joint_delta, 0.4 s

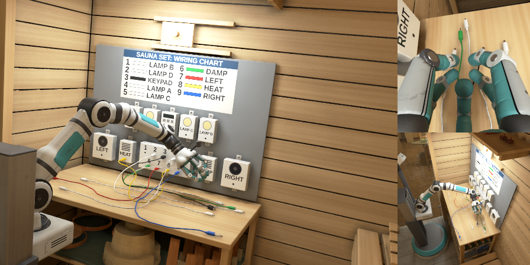R joints 16 37 74 126 -61 69, 690 -361 121, 7 -76 -65, -48 55 -69, 25, tips 0 -24 147, 24 -8 147, 10 13 146, 13 -17 93, -15 -5 147. Torso joints 588. Base. Camera -893 -927 609, 92 35 -17, 37 -92 11

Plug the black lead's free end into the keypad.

R507610353591374503501t500499501i500500500m500500500r500500500l500500500
